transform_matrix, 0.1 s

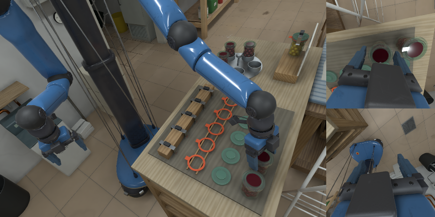R 315 -288 135, 0 0 -100, 0 -100 0, 94. L 723 266 95, 24 2 -97, 7 -100 0, 80. Base. Camera 871 -74 719, -65 23 -73, 51 84 -19
right matrix: 1.000 -0.001 0.002 0.315 -0.001 -1.000 0.000 -0.288 0.002 0.000 -1.000 0.135; gripper: 0.094
left matrix: 0.968 0.074 0.239 0.723 0.071 -0.997 0.022 0.266 0.240 -0.004 -0.971 0.095; gripper: 0.080
base: 0.000 0.000 0.000

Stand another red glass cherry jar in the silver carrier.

left matrix: 0.967 0.076 0.244 0.722 0.074 -0.997 0.018 0.267 0.245 0.001 -0.970 0.094; gripper: 0.040
